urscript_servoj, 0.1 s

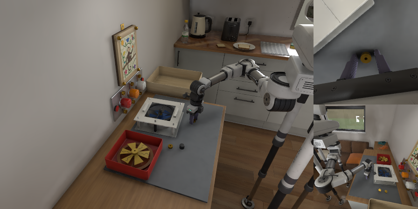R joints 73 89 -97 128 -95 85 -106, 614 -61 22, 0 -1 -100, -32 -95 1, 40. Torso joints 588. Base. Camera 487 916 798, 29 -77 -57, -94 -34 0
servoj([1.2688, 1.5579, -1.6906, 2.2280, -1.6592, 1.4901, -1.8516])
rq_move(161)
set_torso([0.588])
set_base([0.000, 0.000, 0.0000])

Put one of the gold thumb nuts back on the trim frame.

servoj([1.2714, 1.5586, -1.6918, 2.2345, -1.6680, 1.4867, -1.8469])
rq_move(254)
